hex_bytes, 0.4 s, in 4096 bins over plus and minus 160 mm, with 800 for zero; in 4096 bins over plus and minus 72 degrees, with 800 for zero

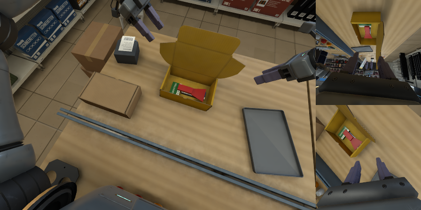R 377 372 253, -31 93 22, 81 13 58, 46. L -11 321 413, 66 67 -34, 50 -6 86, 56. Base. Camera 1466, 0 93 36, 100 0 0

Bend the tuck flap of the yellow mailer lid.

9BC96B7B08C08514F682C660A688C07796DF711666800800800
